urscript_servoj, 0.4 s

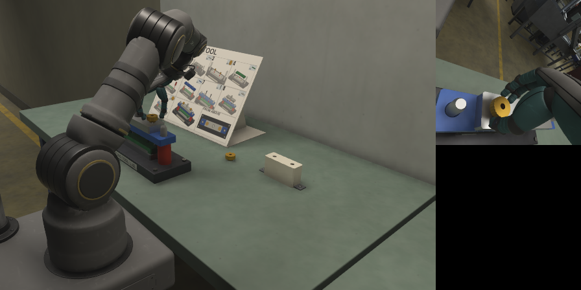R joints -7 39 37 74 13 85 -110, 376 298 151, 1 1 -100, -84 54 0, 34, tips 13 16 105, 20 63 106, 5 62 105. Torso joints 545. Base. Camera -139 -573 500, 60 70 -40, 77 -64 2
servoj([-0.1281, 0.6814, 0.6482, 1.2885, 0.2257, 1.4820, -1.9194])
rq_move(149)
set_thumb([0.013, 0.016, 0.105])
set_index([0.020, 0.063, 0.106])
set_middle([0.005, 0.062, 0.105])
set_torso([0.545])
set_base([0.000, 0.000, 0.0000])

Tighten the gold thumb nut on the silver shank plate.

servoj([-0.2711, 0.8606, 0.6747, 1.0075, 0.0219, 1.8019, -2.1820])
rq_move(148)
set_thumb([0.013, 0.016, 0.104])
